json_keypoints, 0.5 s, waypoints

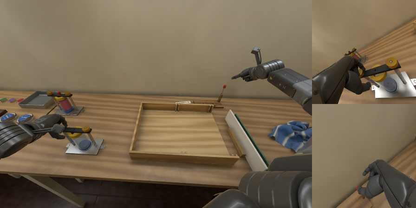R 447 -790 236, 71 7 -70, 10 -100 0, 22, tips 15 21 124, 15 72 125, 6 43 74, -10 40 66, -21 39 59. L 550 167 150, 25 -6 -97, -94 21 -26, 24, tips 15 -21 125, 16 -76 126, 6 -43 74, -10 -41 66, -21 -39 60. Base. Head -27 39. Camera 71 -42 578, 68 -35 -64, -46 -89 0
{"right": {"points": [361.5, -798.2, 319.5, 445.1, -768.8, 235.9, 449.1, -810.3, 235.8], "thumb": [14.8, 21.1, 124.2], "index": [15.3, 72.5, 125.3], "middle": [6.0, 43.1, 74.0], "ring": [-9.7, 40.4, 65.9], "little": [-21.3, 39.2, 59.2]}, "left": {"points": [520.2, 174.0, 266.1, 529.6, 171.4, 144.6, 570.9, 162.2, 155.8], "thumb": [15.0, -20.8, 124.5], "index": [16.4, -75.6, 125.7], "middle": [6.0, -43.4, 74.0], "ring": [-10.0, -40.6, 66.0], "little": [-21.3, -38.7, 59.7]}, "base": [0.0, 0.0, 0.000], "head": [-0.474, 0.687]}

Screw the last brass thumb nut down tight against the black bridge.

{"right": {"points": [360.4, -797.7, 320.4, 444.0, -768.5, 236.8, 448.1, -809.8, 236.7], "thumb": [14.5, 20.3, 124.2], "index": [15.2, 72.2, 125.3], "middle": [5.7, 43.6, 74.0], "ring": [-9.7, 40.6, 65.5], "little": [-21.2, 39.2, 59.3]}, "left": {"points": [525.2, 178.9, 266.5, 537.9, 176.0, 145.8, 572.7, 168.5, 155.2], "thumb": [15.2, -20.6, 124.5], "index": [15.3, -62.8, 123.9], "middle": [6.5, -43.8, 74.4], "ring": [-10.0, -40.7, 65.4], "little": [-21.0, -38.8, 59.7]}, "base": [-0.4, -0.2, 0.000], "head": [-0.471, 0.687]}
